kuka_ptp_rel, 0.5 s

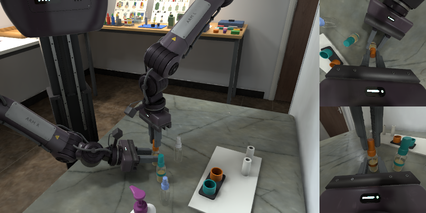R joints 33 8 -119 57 33 17 -127, 322 182 37, 22 94 -25, 97 -23 -1, 27. L joints 78 43 -124 112 -52 -24 -109, 323 183 96, 0 1 -100, -99 -12 0, 16. Torso joints 863. Base. Camera 898 -110 573, -77 42 -47, 48 88 -1

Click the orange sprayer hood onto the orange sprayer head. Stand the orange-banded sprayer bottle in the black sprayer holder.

R: PTP_REL {A1 -0.35, A2 -0.19, A3 0.13, A4 -0.62, A5 0.27, A6 0.60, A7 0.12}
R: GRIP(46.3)
L: GRIP(10.2)
